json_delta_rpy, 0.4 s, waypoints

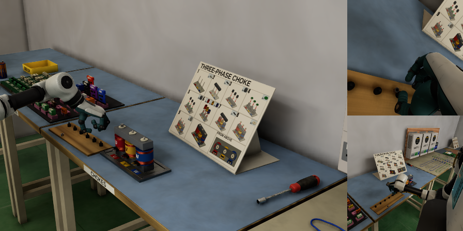R 443 -413 36, -1 0 -100, 81 -59 -1, 9, tips 18 30 106, 18 65 107, 7 43 74, -9 41 66, -21 39 59. Base. Camera -654 -1461 663, 78 51 -35, 54 -84 -1

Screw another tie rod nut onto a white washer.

{"arm": {"position": {"x": -0.3, "y": 0.3, "z": -32.3}, "rotation": {"roll": -0.3, "pitch": -0.3, "yaw": -1.8}, "grip": 0.09, "thumb": {"thumb_x": -0.4, "thumb_y": 0.1, "thumb_z": 0.0}, "index": {"index_x": -0.1, "index_y": 0.0, "index_z": -0.1}, "middle": {"middle_x": 0.0, "middle_y": 0.0, "middle_z": 0.1}, "ring": {"ring_x": 0.0, "ring_y": 0.1, "ring_z": -0.1}, "little": {"little_x": 0.2, "little_y": -0.1, "little_z": 0.0}}, "base": {"forward": 0.0, "left": 0.1, "turn_left": 0.0}}
